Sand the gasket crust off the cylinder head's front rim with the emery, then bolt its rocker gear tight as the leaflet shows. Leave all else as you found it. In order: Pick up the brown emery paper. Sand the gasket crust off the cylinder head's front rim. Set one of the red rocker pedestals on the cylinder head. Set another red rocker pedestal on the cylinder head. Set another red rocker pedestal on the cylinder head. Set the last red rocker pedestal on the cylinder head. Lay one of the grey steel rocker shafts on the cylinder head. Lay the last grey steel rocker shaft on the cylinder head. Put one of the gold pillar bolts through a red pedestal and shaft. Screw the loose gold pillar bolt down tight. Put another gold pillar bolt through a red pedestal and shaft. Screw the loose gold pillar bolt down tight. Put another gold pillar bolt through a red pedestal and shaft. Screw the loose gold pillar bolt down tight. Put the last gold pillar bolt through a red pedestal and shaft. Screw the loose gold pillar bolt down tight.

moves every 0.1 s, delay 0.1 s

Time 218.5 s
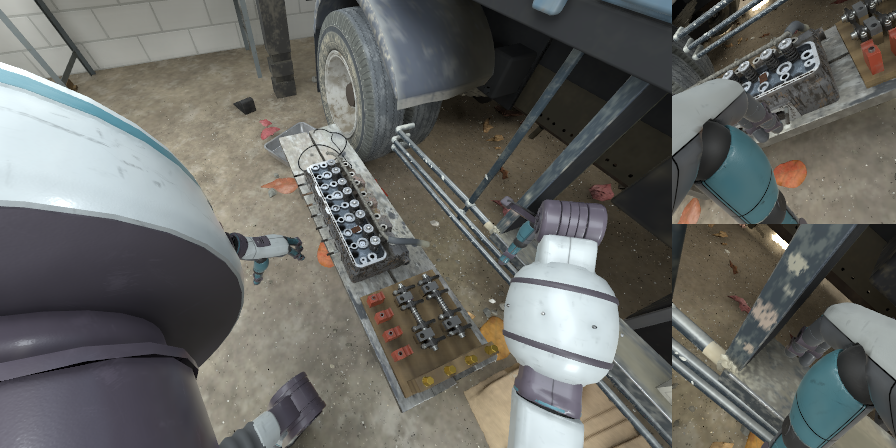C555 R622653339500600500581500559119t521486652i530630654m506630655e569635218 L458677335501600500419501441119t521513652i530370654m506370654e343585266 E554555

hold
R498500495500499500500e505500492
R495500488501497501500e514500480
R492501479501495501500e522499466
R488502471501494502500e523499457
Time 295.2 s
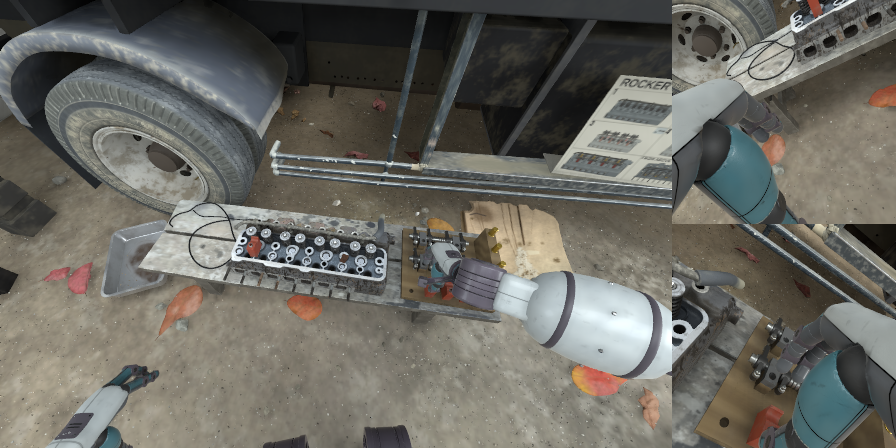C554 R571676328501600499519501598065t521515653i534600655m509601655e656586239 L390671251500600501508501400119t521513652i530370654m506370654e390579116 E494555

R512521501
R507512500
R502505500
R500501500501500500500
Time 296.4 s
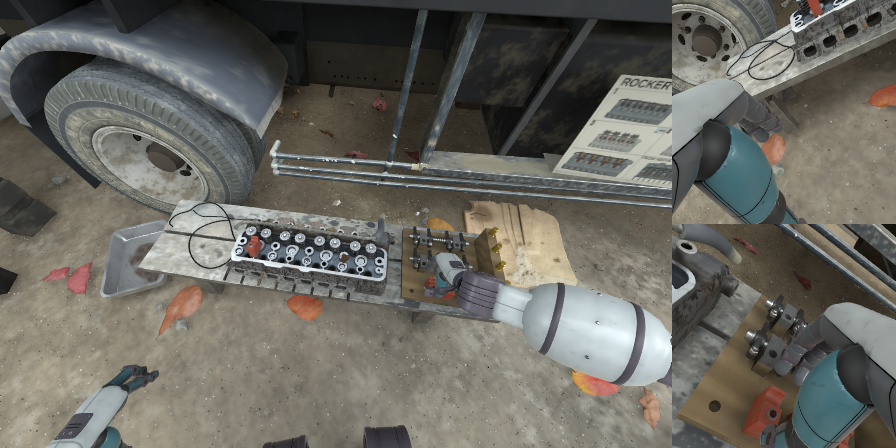C554 R576690328500600500519500598057t522520653i534598655m509597654e655589236 L390671251500600501508501400119t521513652i530370654m506370654e390579116 E494555

R501513500500500501500i500499500m499500500
R500507500m500501500
hold
Rm501500500
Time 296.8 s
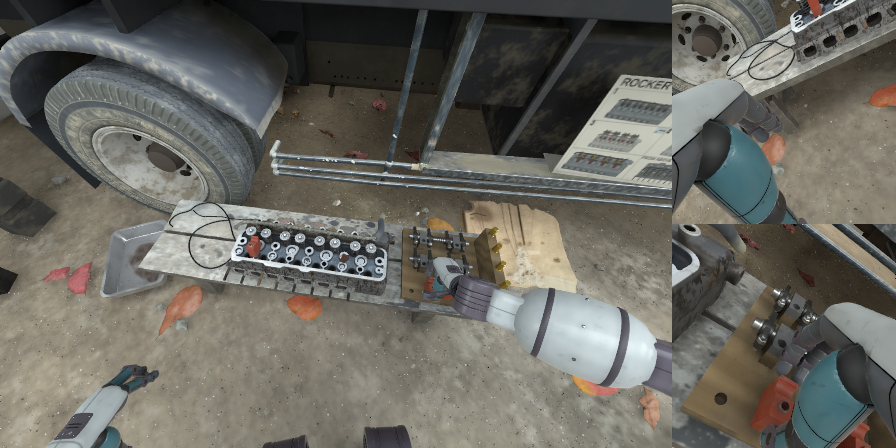C554 R577696328500600500519500598058t522519653i534597655m508597654e654592235 L390671251500600501508501400119t521513652i530370654m506370654e390579116 E494555

Rt500501501i500498500m500498500
Rt500505501i500494500m500495500
Rt500508500i500491500m500491500
Rt500510500i500494500m500494500
Rt500505500i500499500m500495500
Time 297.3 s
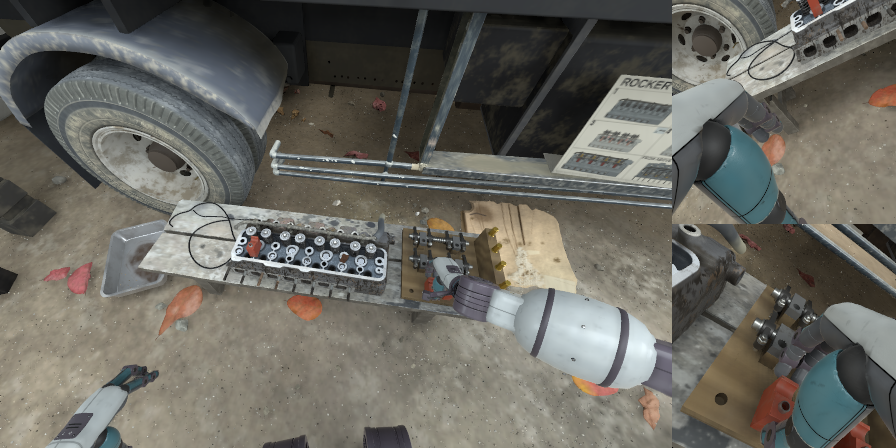C554 R577696328500600500519500598049t522523654i534592655m509593655e654592235 L390671251500600501508501400119t521513652i530370654m506370654e390579116 E494555

R500500499t500506499i500495499m500497499
Rt501520495i499487497m499490497
Rt503534490i498480495m499483494
R500499500t503537489i498480495m499482494
R500491500t503537489i498479495m499481494
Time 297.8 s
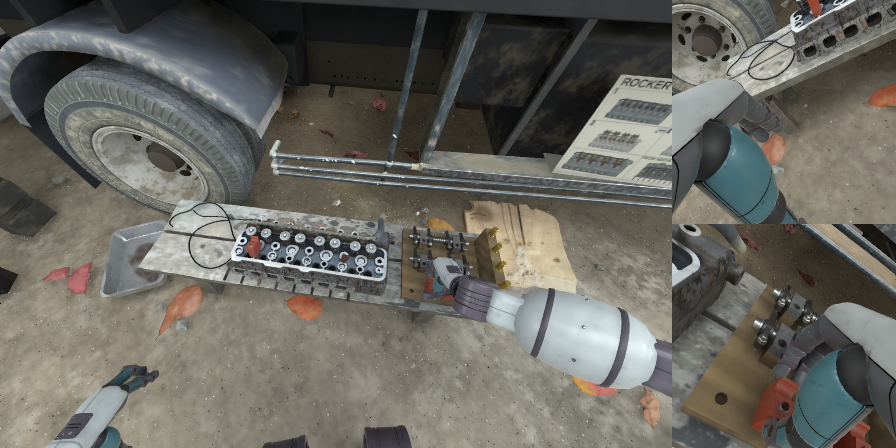C554 R577696328500600500519500598043t522527653i534590655m509590654e654592235 L390671251500600501508501400119t521513652i530370654m506370654e390579116 E494555

R499481500t503536489
R497468499t503535489i498480495m499482494
R493460498t503532491i498482496m500484495e510479505
R488452497t503530492i498484497m500485496e508480508
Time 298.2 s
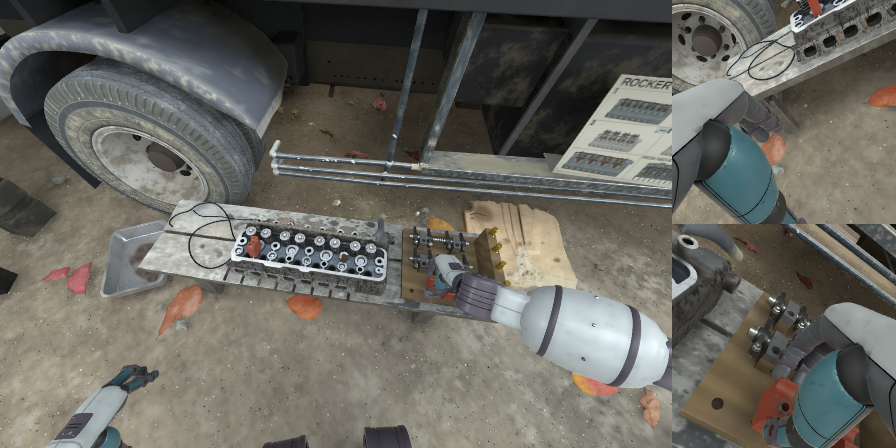C554 R576689327499600500519500598043t521526653i534589655m509590654e656588235 L390671250500600501508501400119t521513652i530370654m506370654e390579116 E494555

R481451497t503528493m500486496e505487509
R469461500t503526493i498485497m499487496e494508511
R457473506t502524494i498486497m499488496e481528516
R449486510t502522495i498488497m499489497e469543520
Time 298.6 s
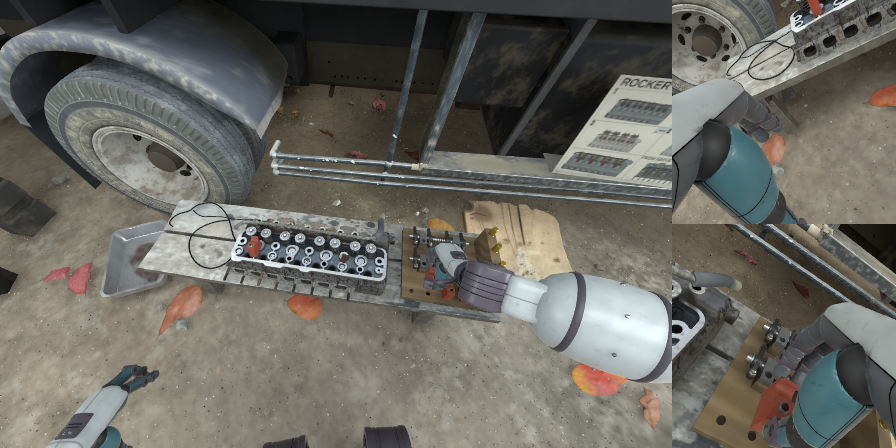C554 R568671327500600500519500598043t521526653i534589655m509590655e657584239 L390671251500600501508501400119t521513652i530370654m506370654e390579116 E494555

R446495512t502521495e463547522
R446499513e458547523
R446499513t502522495e456543524
R446499513t503525494i499487497m500489496e455539525
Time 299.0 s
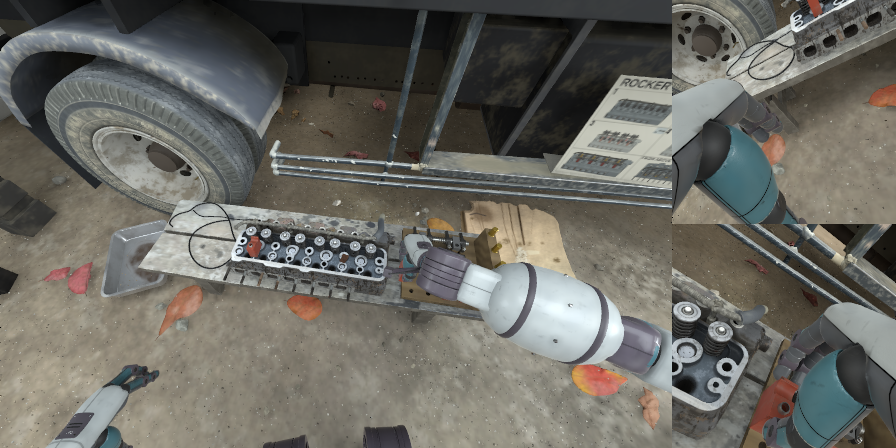C554 R547668332500600500519500598043t521526653i533589655m509589655e643603248 L390671251500600501508501400119t521513652i530370654m506370654e390579116 E494555

R446499512t503527494i499486497m500488496e453535525
R446498512t503527493e452531525
R446499512e451527524
R446499513e450524524
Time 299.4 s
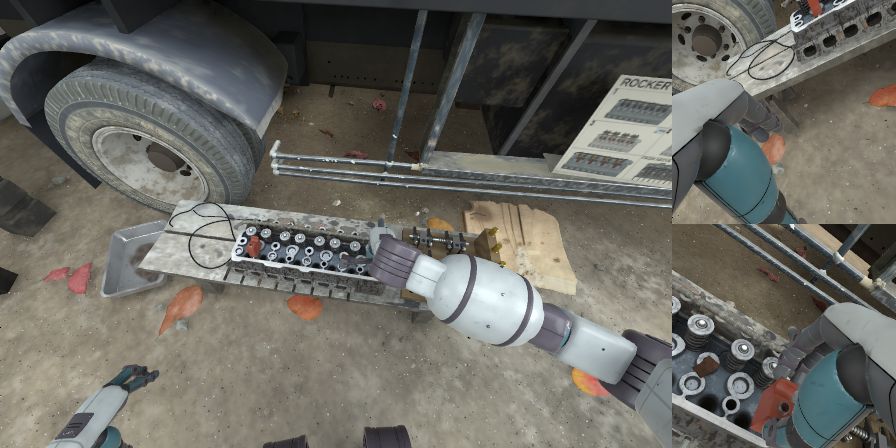C554 R524668338500600500518500598043t522526653i534589655m509589654e623618258 L390671251500600501508501400119t521513652i530370654m506370654e390579116 E494555

R446499513e450521523
R446498512e450517522
R447498512e449514521
R447498512e449511520
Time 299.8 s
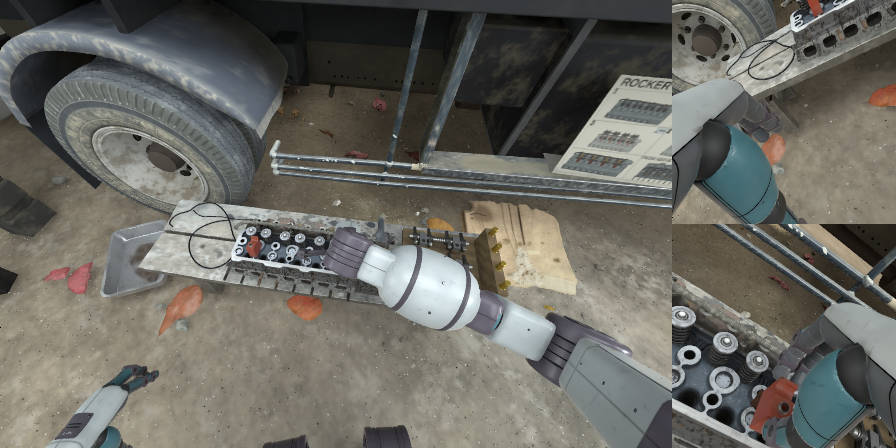C554 R502668343500600500518500598043t522526653i534589655m509589654e602627269 L390671251500600501508501400119t521513652i530370654m506370654e390579116 E494555

R446499512e449509519
R446498513e449505518
R448499511e451503516
R455502509e458502513
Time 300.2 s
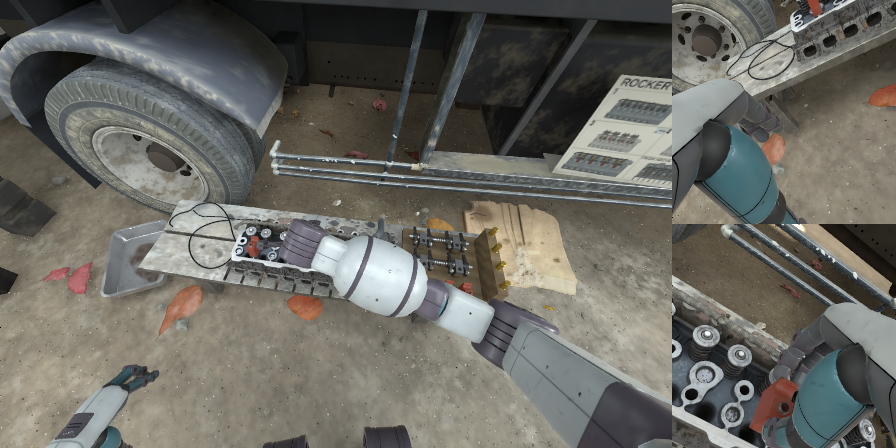C554 R480668349500600499518501598043t522526653i534589655m509589654e580631277 L390671251500600501508501400119t521513652i530370654m506370654e390579116 E494555

R462505507e465502509
R472506505
R481504503
R491502501
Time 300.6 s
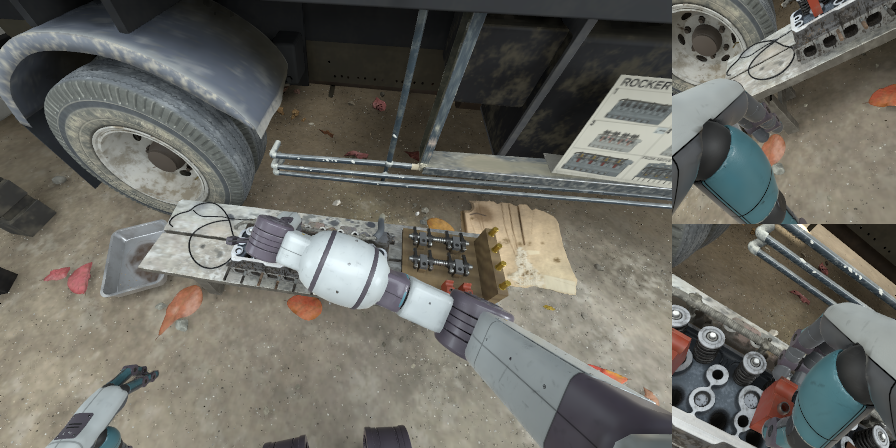C554 R463670353500600500518500598043t522526653i534589655m509589654e565631282 L390671251500600501508501400119t521513652i530370654m506370654e390579116 E494555

hold
R500499500
hold
R500499500
R500501500
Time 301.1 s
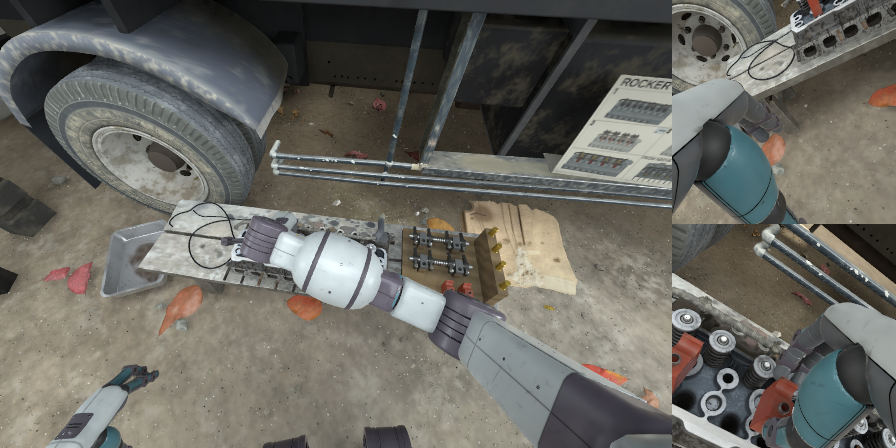C554 R461670353500600500518500598043t522526653i534589655m509589654e562631282 L390671251500600501508501400119t521513652i530370654m506370654e390579116 E494555

R500503501
R500505501
R500505500
R500505500
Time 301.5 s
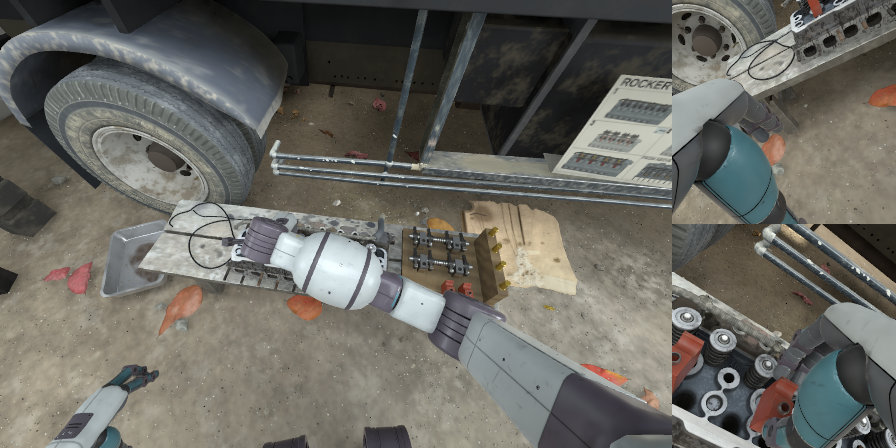C554 R461672353500600500518500598043t522526653i534589655m509589654e562632282 L390671251500600501508501400119t521513652i530370654m506370654e390579116 E494555

R500504500
R500504500
R500504500
R500504500
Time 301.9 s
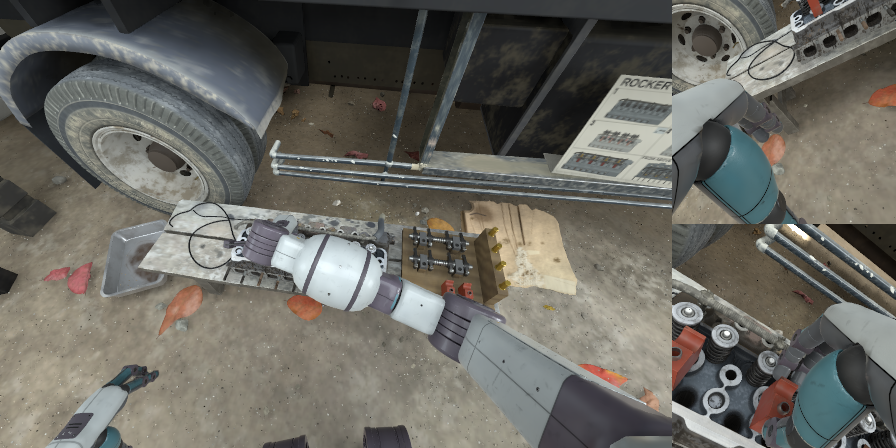C554 R461674353500600500518500598043t522526653i534589655m509589654e562632281 L390671251500600501508501400119t521513652i530370654m506370654e390579116 E494555

R500504500
R500504500
R500504500
R500499500
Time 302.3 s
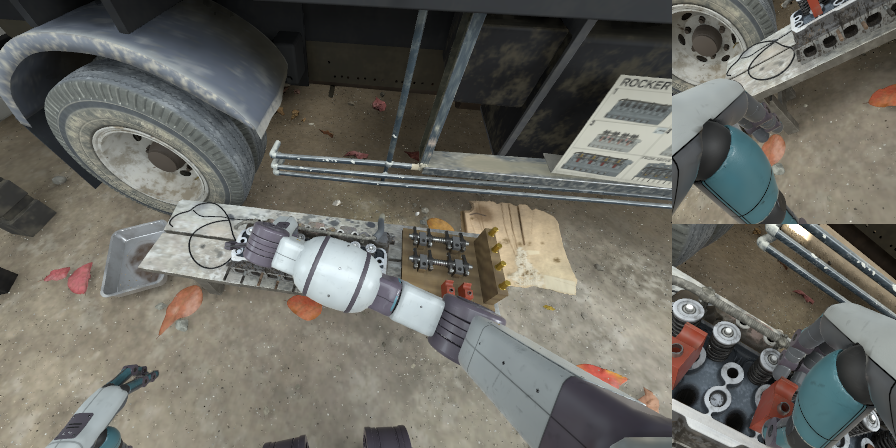C554 R461676354500600500518500598043t522525653i534589655m509589654e562633280 L390671251500600501508501400119t521513652i530370654m506370654e390579116 E494555

hold
hold
hold
hold
hold
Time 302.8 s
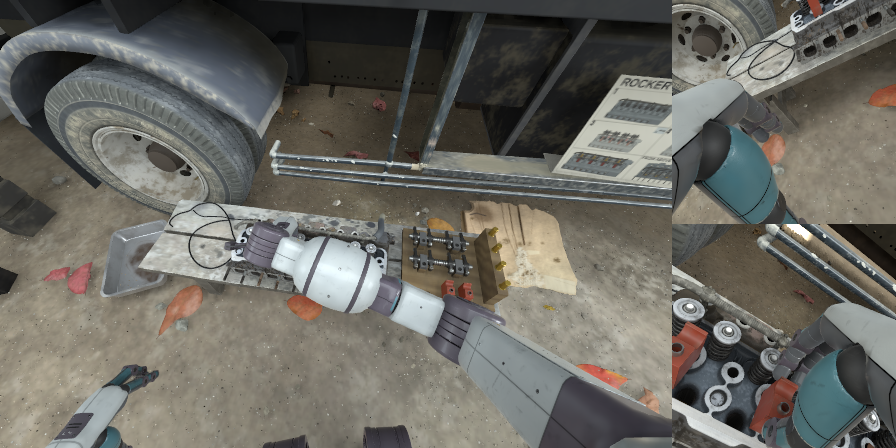C554 R461676353500600500518500598043t522525653i534589655m509589654e562633280 L390671251500600501508501400119t521513652i530370654m506370654e390579116 E494555

R500500500t502522495i499489498m499490497
Rt501509499i499496499m500496499
Rt500499500i500501500m500501500
hold
Ri500501500m500501500
Rt500500499i500502500m500501500
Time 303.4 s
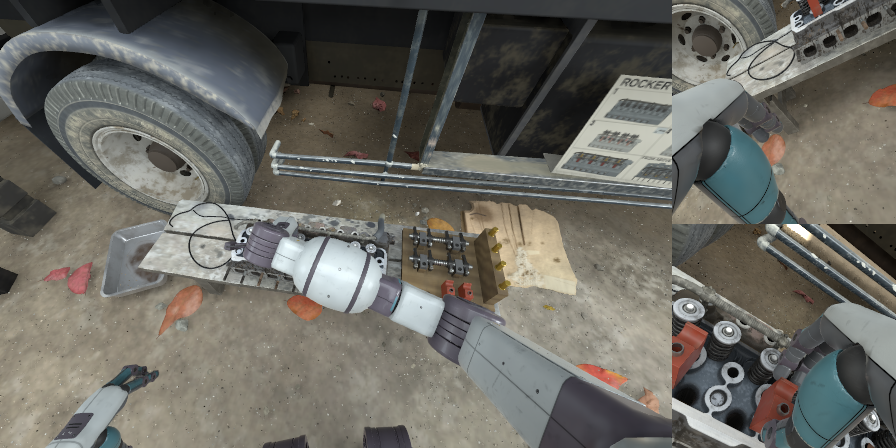C554 R461676353500600500518500598047t522523653i534589655m509590654e562633280 L390671251500600501508501400119t521513652i530370654m506370654e390579116 E494555

Rt500499500i500504500m500503500
Rt500495500i500509500m500508500
Rt500494500i500511500m500510500
Rt500497500i500511500m500510500
Ri501511500m500508501
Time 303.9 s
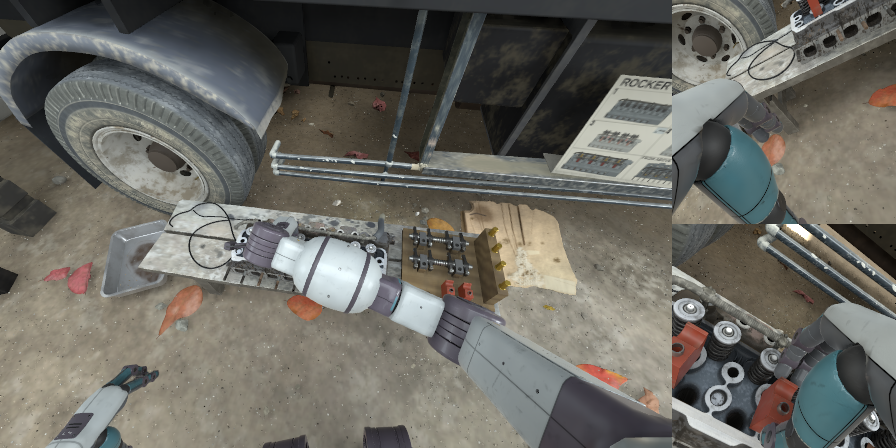C554 R461676353500600500518500598054t522519653i533592654m509595654e562633280 L390671251500600501508501400119t521513652i530370654m506370654e390579116 E494555

hold
R501501502i501511501m500506501
R501494502t500498500i501514501m500509501
R502486502i502515501
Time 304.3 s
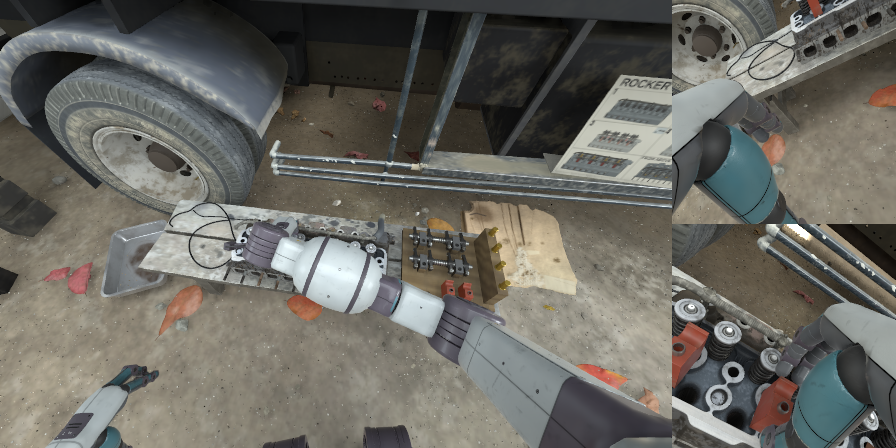C554 R461675353500600500518500598062t522518653i533599654m509601654e562633280 L390671251500600501508501400119t521513652i530370654m506370654e390579116 E494555

R510481498i500501500m500500501
R523481495i500494500m500495500
R538488492i499492500e537497495
R547495490e546497491
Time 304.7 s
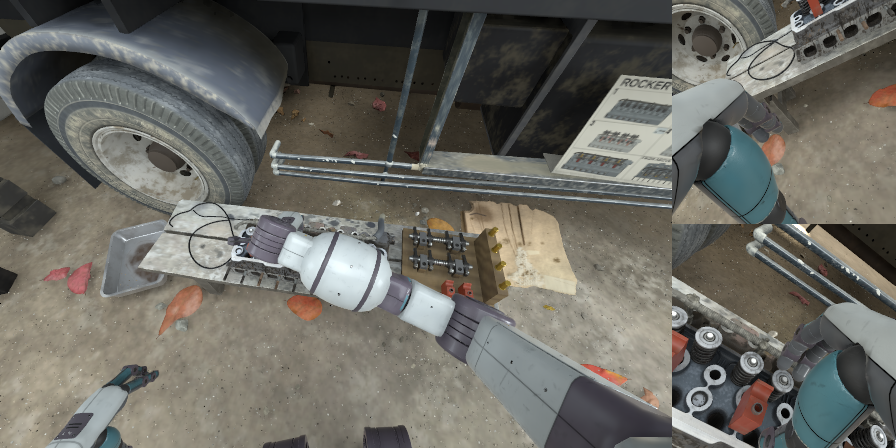C554 R467668352500600500518500598066t522516653i534604655m509602655e566632280 L390671251500600501508501400119t521513652i530370654m506370654e390579116 E494555

R552500489e551497486
R553501488e551496483
R553500489e551492482
R553500489e550490481
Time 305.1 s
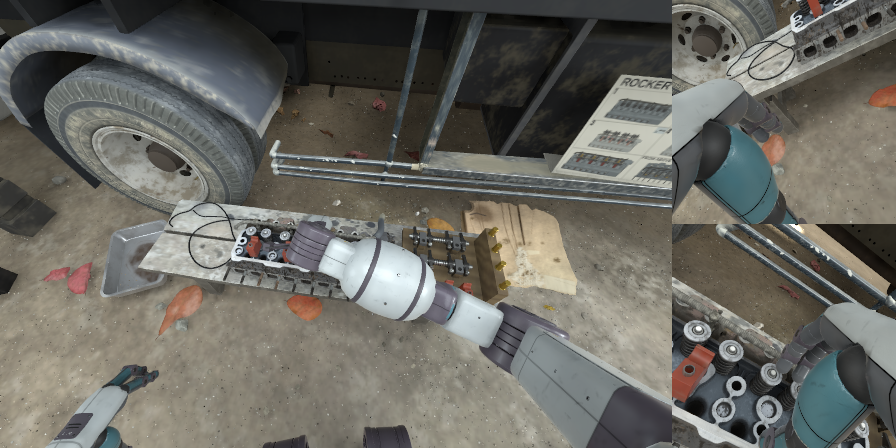C554 R489667347499600501518500598064t522516653i533601655m509601655e587631274 L390671251500600501508501400119t521513652i530370654m506370654e390579116 E494555

R553500489e550488480
R553500488e550485479
R553499489e549482479
R553500489e549479478
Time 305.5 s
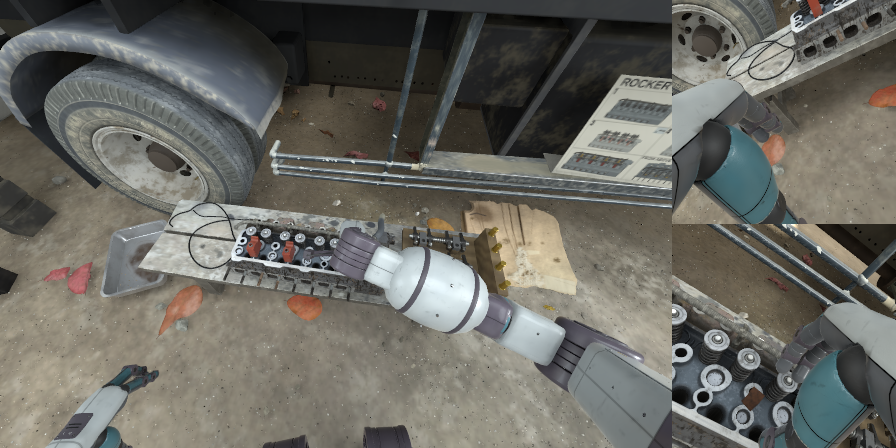C554 R511667342499600500518500598064t522516653i533600655m509601655e608626265 L390671251500600501508501400119t521513652i530370654m506370654e390579116 E494555

R553501489e548475477
R553500489e548471477
R553500489e547468477
R553500489
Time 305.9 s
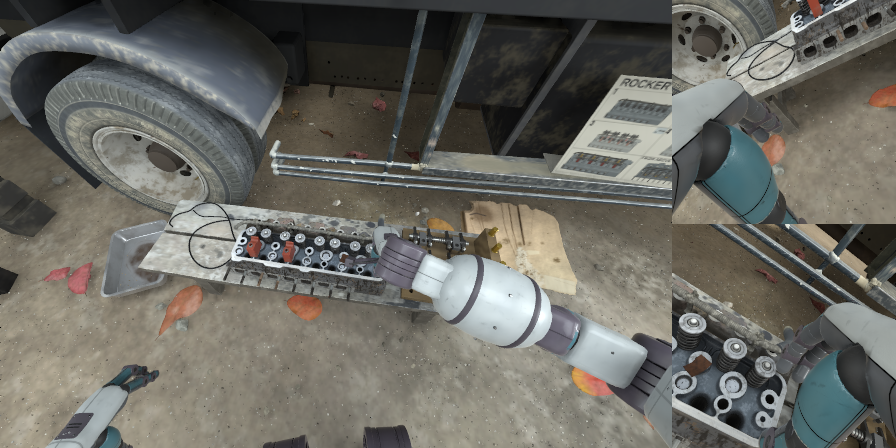C554 R533667337500600500518500598064t522516653i533600655m509601655e628615255 L390671251500600501508501400119t521513652i530370654m506370654e390579116 E494555

R553499489
R553500488
R553500489e540453480
R553500489e538448483
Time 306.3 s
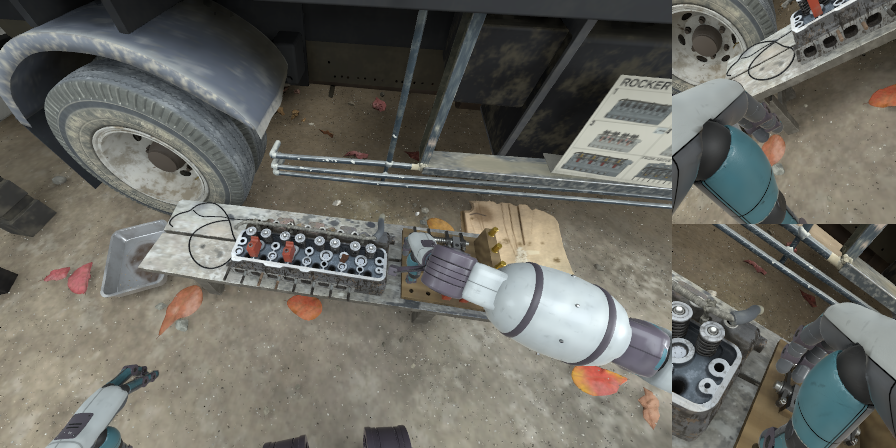C554 R555667331500600500518500598064t522516653i533600655m509601655e646600245 L390671251500600501508501400119t521513652i530370654m506370654e390579116 E494555

R553502489
R552506490
R547516493
R541528496
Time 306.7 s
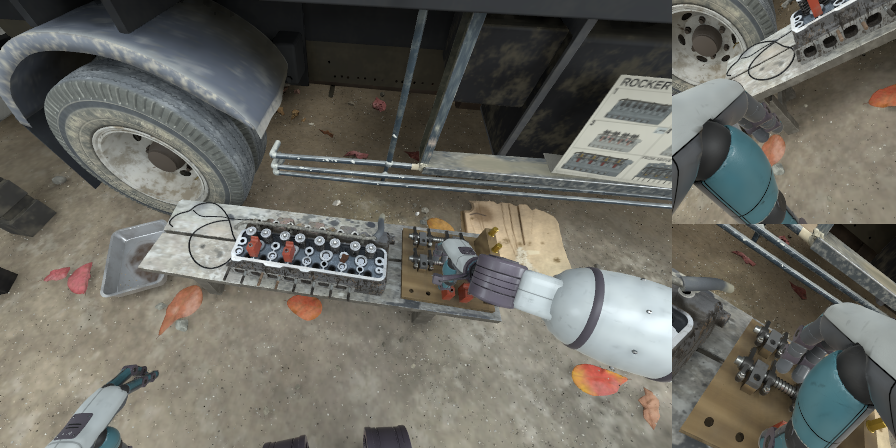C554 R577669327500600500518500598064t522516653i533600655m509601655e660578237 L390671251500600501508501400119t521513652i530370654m506370654e390579116 E494555

R531533499500499499500
R522532501
R514526500500500500500e498505499
R510519500
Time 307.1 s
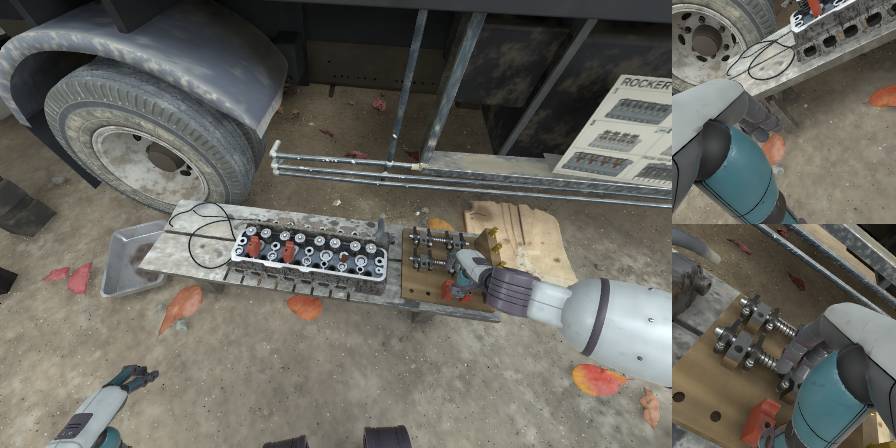C554 R588682326500600500518500598064t522516653i533600655m509601655e663574233 L390671251500600501508501400119t521513652i530370654m506370654e390579116 E494555

R506509501
R502503500
hold
hold
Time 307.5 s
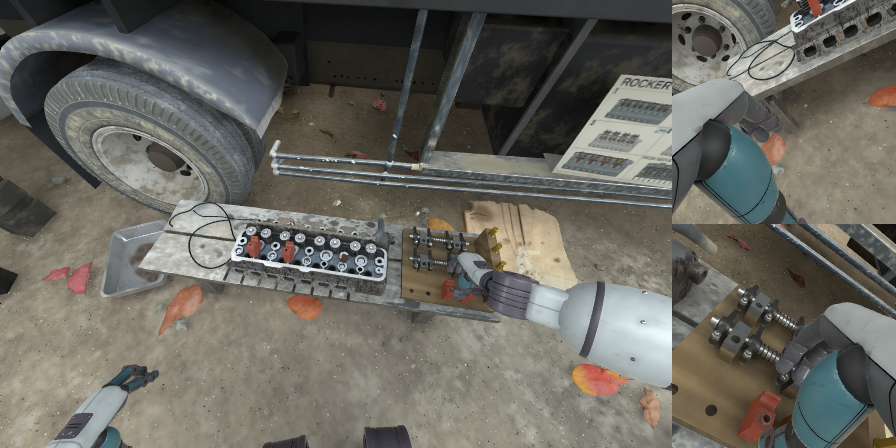C554 R590686326500600500518500598064t522516653i533600655m509601655e663574233 L390671251500600501508501400119t521513652i530370654m506370654e390579116 E494555

R500506500i500499500m500498500
R500513499i501500500m500499500
R499519498t500508499i500496499m500496499
R499520498t500501500i500499500m500499500
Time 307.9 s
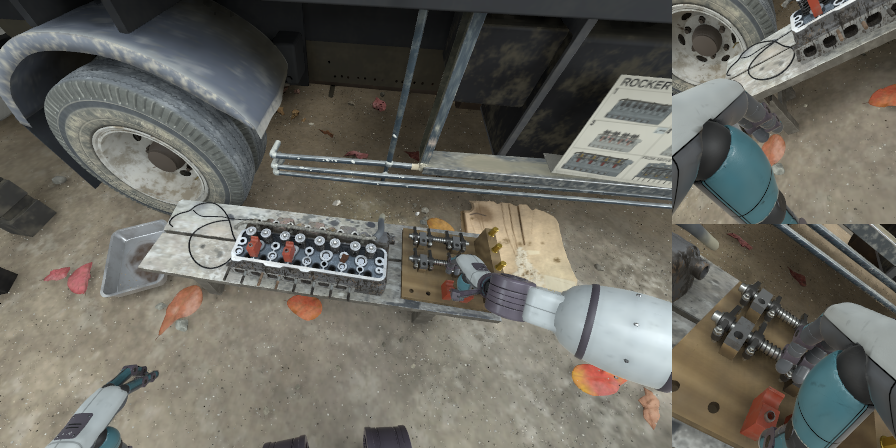C554 R591689326500600500518500598063t522516653i534600655m509600655e662576233 L390671251500600501508501400119t521513652i530370654m506370654e390579116 E494555

R499518499t500502500i500498500m500498500
R501513499
R500507499
hold
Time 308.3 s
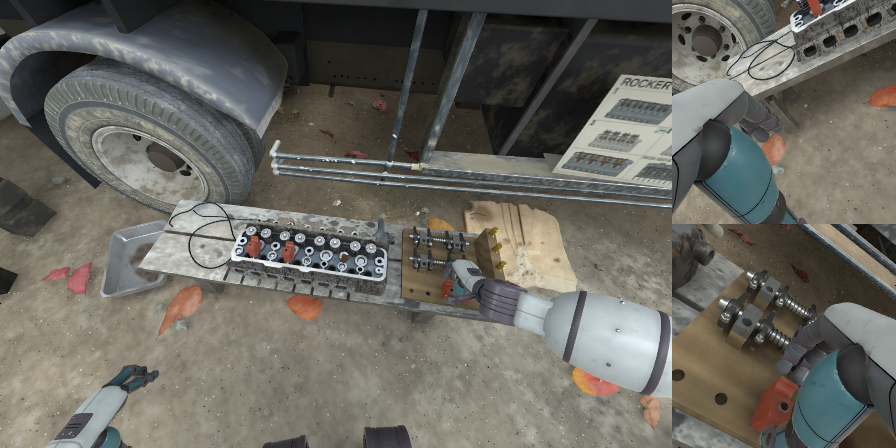C554 R590696325500600499518501598058t522519653i534598655m509597654e660582232 L390671251500600501508501400119t521513652i530370654m506370654e390579116 E494555

hold
Rt500501500i500498500m500498500
Rt500504500i500495500m500495500
Rt500508500i500491500m500492500
Rt500510500i500490500m500494500
Rt500499500i500499500m500499500
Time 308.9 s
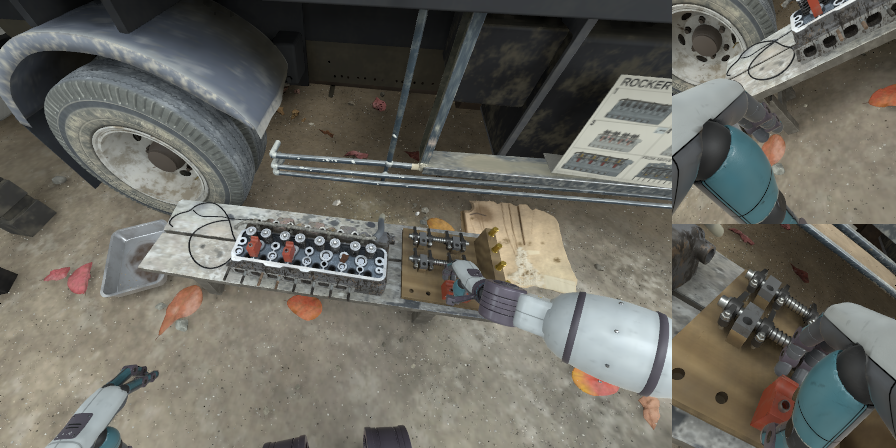C554 R590696325500600500518500598051t522522653i534593655m509593654e659582232 L390671251500600501508501400119t521513652i530370654m506370654e390579116 E494555

Rt500507499i499497499m500497499
Rt502522495i498490498m499489497
Rt503537489i498482495m499482494
R500499500i498482496
R500492500t503537488i498478495m499480493
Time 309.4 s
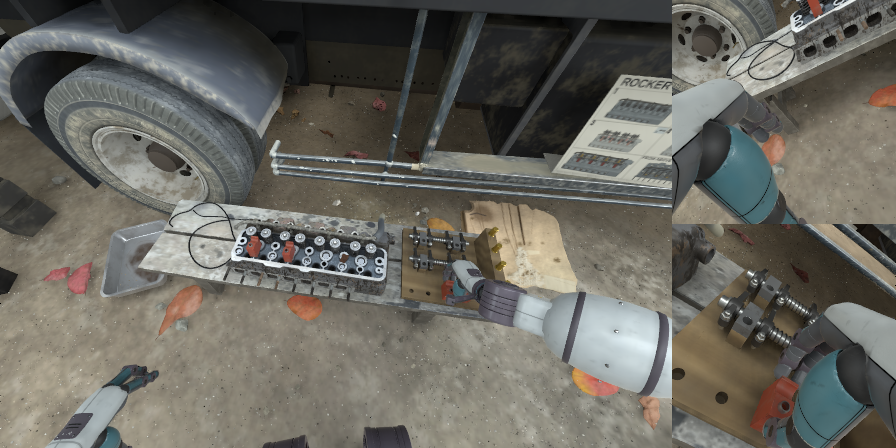C554 R590696325500600500518500598043t522527653i533591654m509591654e659582231 L390671251500600501508501400119t521513652i530370654m506370654e390579116 E494555

R499482500
R497469499i498479495
R494461498t503535489i498480495m500481494e510475505
R489454497t503532490i499484496m500482494e509474507
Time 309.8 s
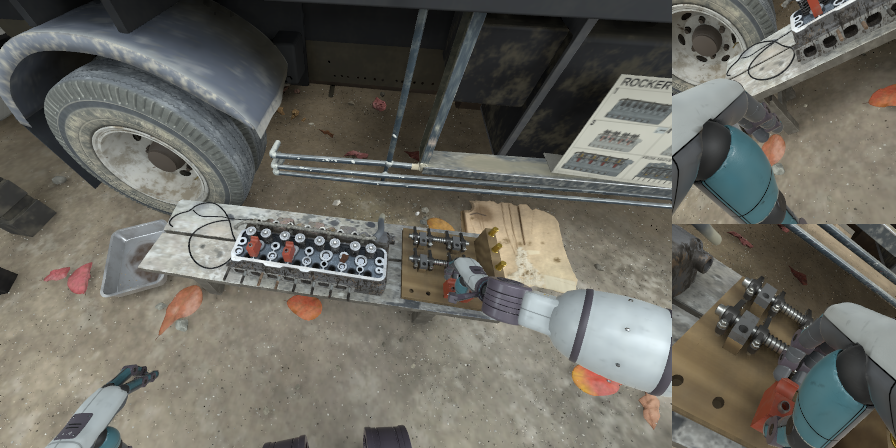C554 R590689325500600500518500598041t522527653i533588654m508590654e661578232 L390671250500600501508501400119t521513652i530370654m506370654e389579116 E494555

R482452497t502530492i499485497m500484495e506480507
R470460500500500500500t502528493i499487497m499485496e498500508
R460472505t502526493m500486496e489523510
R451486509t502524494i498488497m500487496e479544513
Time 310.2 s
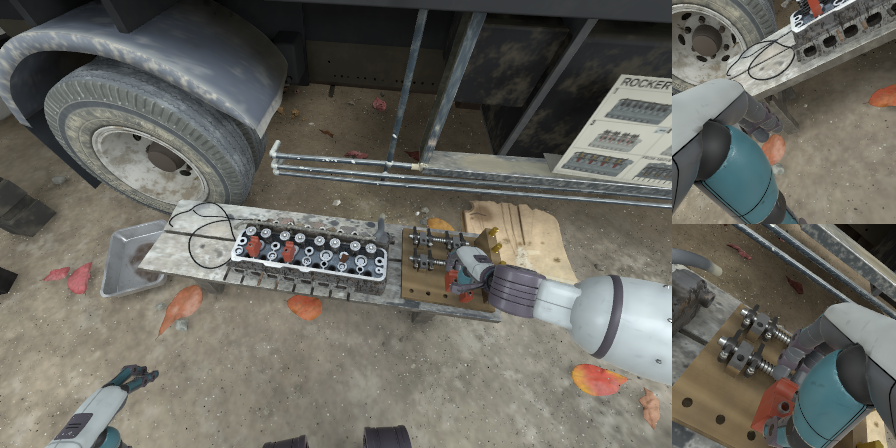C554 R583671324500600500518500598042t521527653i534589655m509590654e664571234 L390671251500600501508501400119t521513652i530370654m506370654e390579116 E494555

R449494512t502523494i498489497m500488496e471553516
R448499513t502523495e466554519
R448499513t502525494i498487497e463550521
R447499513t502528493i498485497m499486496e460548522
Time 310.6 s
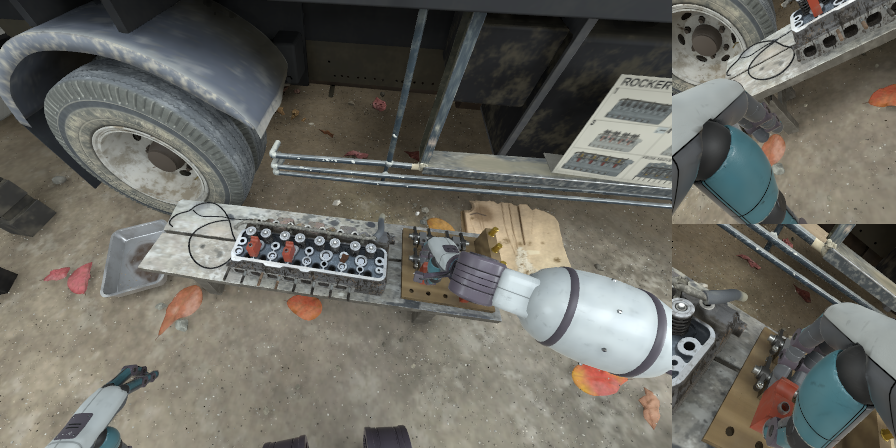C554 R562668329500600500518500598043t521526653i534590654m509590654e653591240 L390671250500600501508501400119t521513652i530370654m506370654e390579116 E494555

R447499513500500500500t502530492m499486495e458544523
R448500513i498485497m500485495e456540523
R448499513e455536524
R447499512e454533524
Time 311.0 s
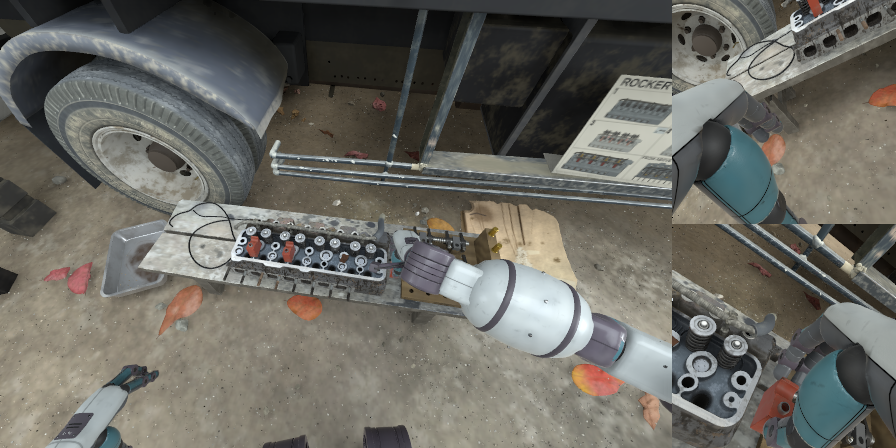C554 R540668335500600500518500598043t521526653i534589654m508589654e636610250 L390671251500600501508501400119t521513652i530370654m506370654e390579116 E494555

R448499512e453529524
R448499513e452525523
R448499513e452521523
R449499512e452518522
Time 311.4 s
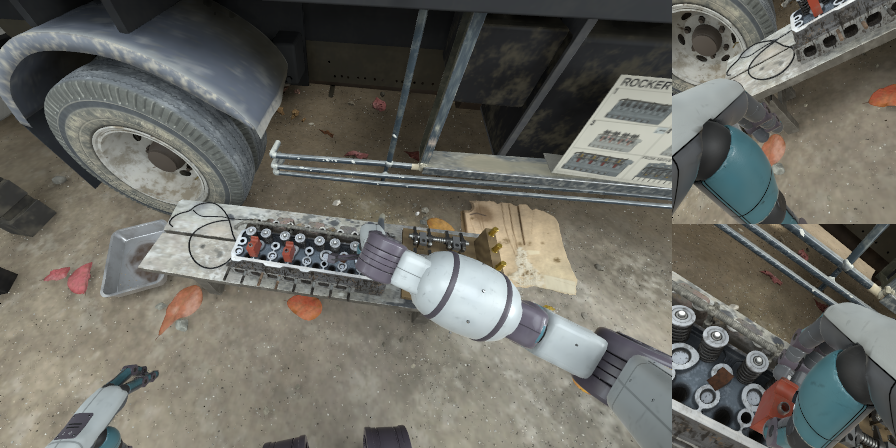C554 R519668341500600500518500598043t521526653i534589654m509589654e616622261 L390671251500600501508501400119t521513652i530370654m506370654e390579116 E494555

R450499512e453515521
R456502510e459512517
R463505507e466509512
R474506504
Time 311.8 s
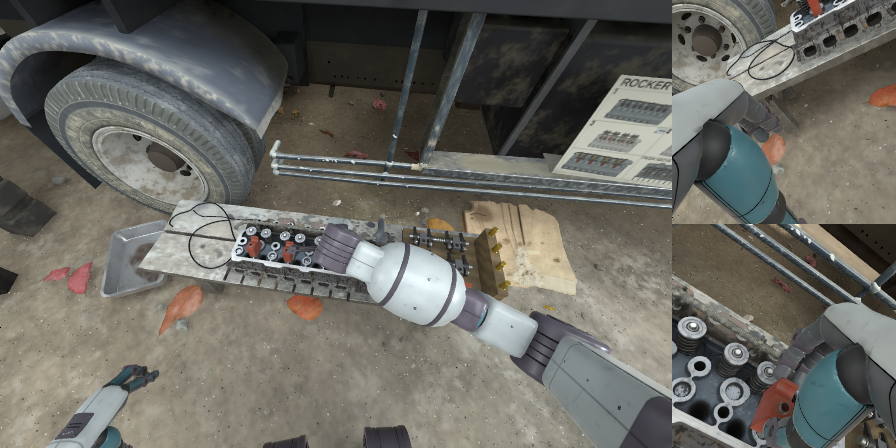C554 R498669346500600500518500598043t521526653i534589654m509589654e597629270 L390671251500600501508501400119t521513652i530370654m506370654e390579116 E494555

R482504503
R491502501
R497500500
hold
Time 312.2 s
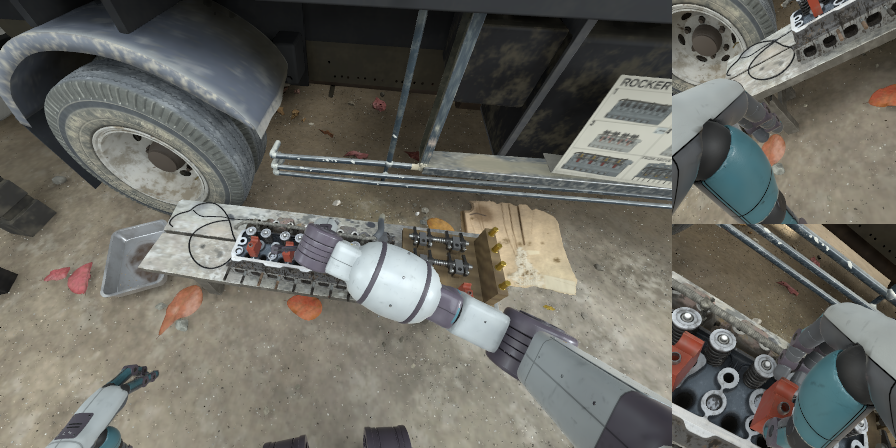C554 R490671348501600500518500598043t521526653i534589654m509589654e589631272 L390671251500600501508501400119t521513652i530370654m506370654e390579116 E494555

hold
R500500500
R499503500
R499504500500499500500
R499504500
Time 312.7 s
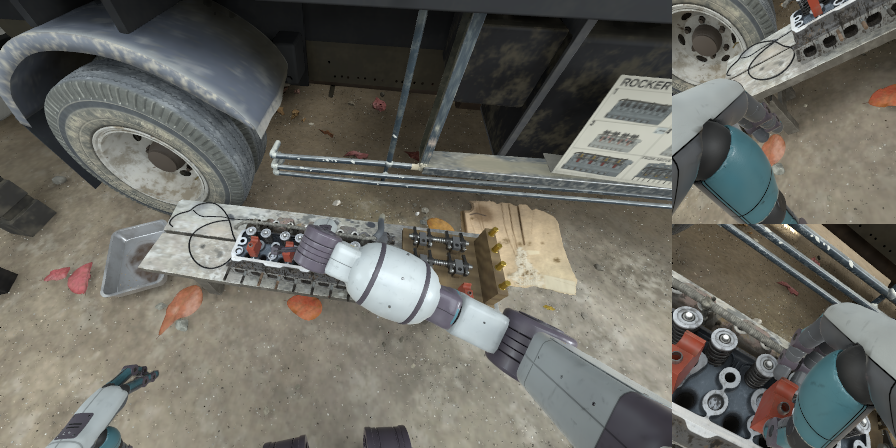C554 R489672348500600500518500598043t521526653i534589654m509589654e589631272 L390671251500600501508501400119t521513652i530370654m506370654e390579116 E494555

R500504501
R500504500
R500504500
R500504500
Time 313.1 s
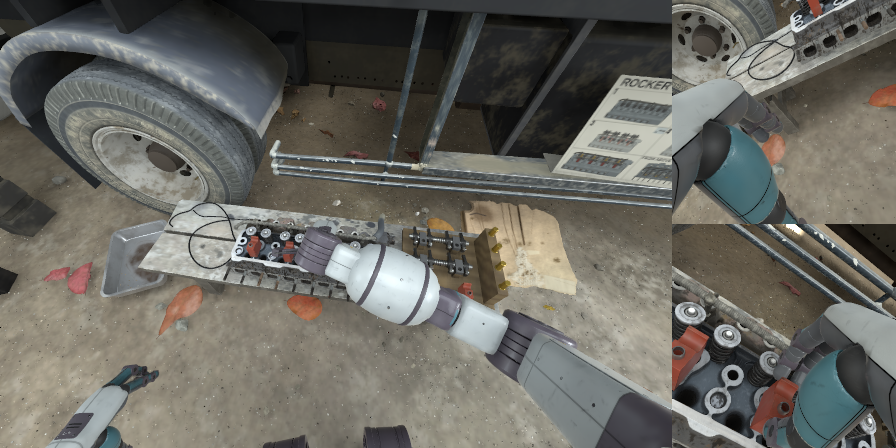C554 R489674348500600500517500599043t521526653i534589654m509589654e589632271 L390671251500600501508501400119t521513652i530370654m506370654e390579116 E494555

R500504500
R500504500
R500504500
Rt503529493i499486497m499486496
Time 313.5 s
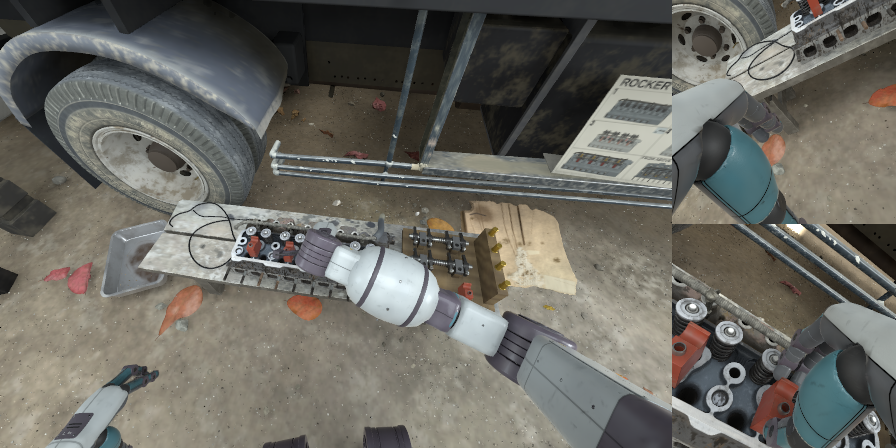C554 R489676348500600500517500599043t521526653i534589654m509589654e589632270 L390671251500600501508501400119t521513652i530370654m506370654e390579116 E494555

R500499500
hold
hold
hold
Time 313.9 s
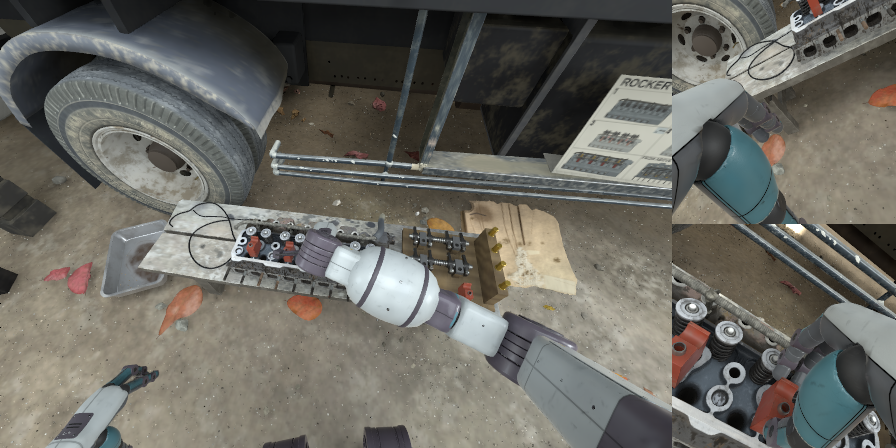C554 R489676348500600500517500599043t521526653i534589654m509589655e589632270 L390671251500600501508501400119t521513652i530370654m506370654e390579116 E494555

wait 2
R500500500t501515497i499493499m500493498
Rt500501500i500500501m500499500
Rt500499500i500501500m500501500
hold
Rt500500499i500502500m500501500
Ri500502500m500501500
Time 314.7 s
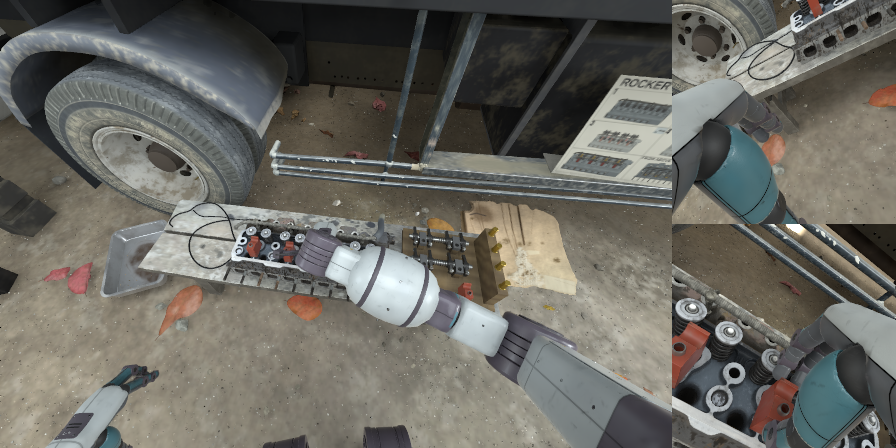C554 R489676348500600500517500599047t521523653i534590655m509591655e589632270 L390671251500600501508501400119t521513652i530370654m506370654e390579116 E494555

Rt500496500i500507500m500505500
Rt501494501i500510500m500508500
Ri500511500m500509499
R500501501t500498500i500511500
Ri500511501m500506500
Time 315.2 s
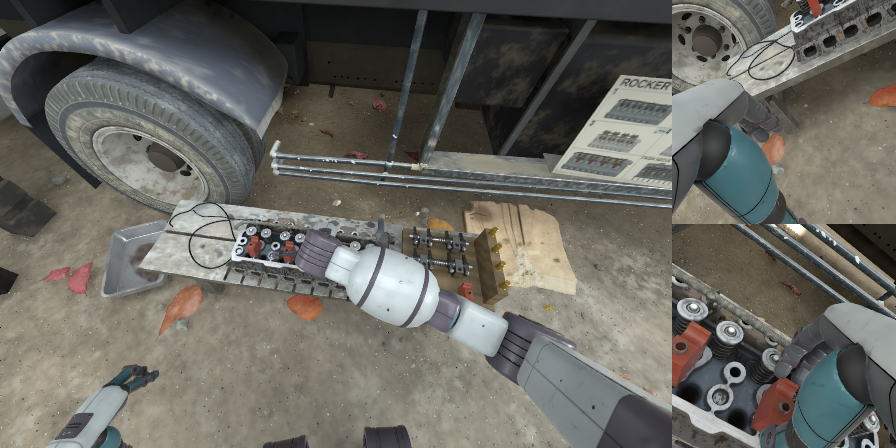C554 R489676348500600500517500599057t521518654i534593654m509597654e589632270 L390671251500600501508501400119t521513652i530370654m506370654e390579116 E494555

Ri500511501
R501497502t500498500i500515501m501506501
R501489502i501516500m501506501
R506483501i501510500m500502501
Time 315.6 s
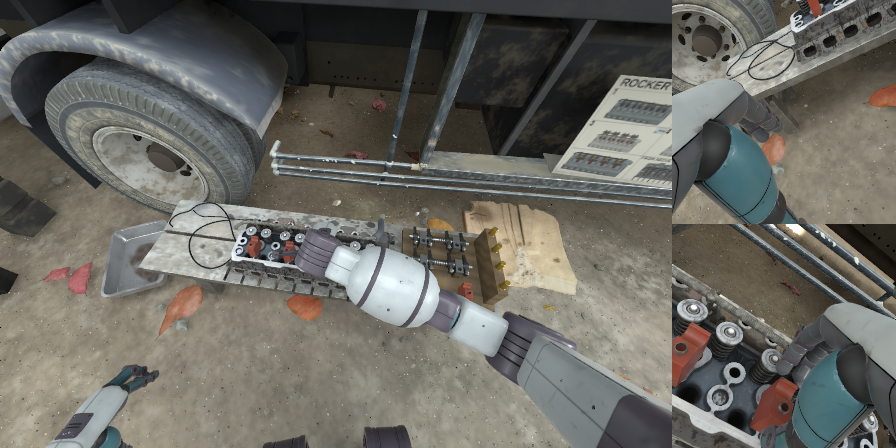C554 R489675348500600500517500599065t521518653i533604655m509603654e589632270 L390671251500600501508501400119t521513652i530370654m506370654e390579116 E494555

R516480497i500496500m500497500
R530484493t500499500i500492500e529491494
R542491490e541488488
R549498489i500496500e547486482
